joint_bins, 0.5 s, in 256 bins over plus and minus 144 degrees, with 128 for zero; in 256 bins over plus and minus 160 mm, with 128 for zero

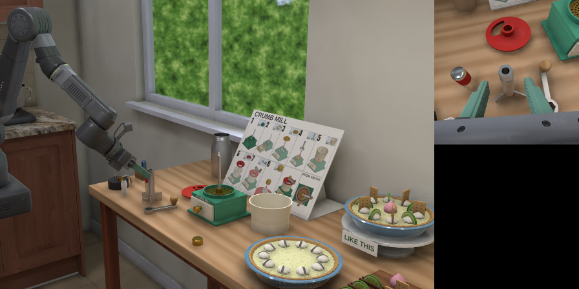R joints 55 40 92 72 33 78, 452 -398 970, 72 -13 -68, -19 -98 0, 50. Torso joints 502. Base. Camera -342 -1798 1500, 60 76 -26, 79 -62 0

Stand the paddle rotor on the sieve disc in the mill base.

127 130 127 130 127 126 104 128 128 128 128
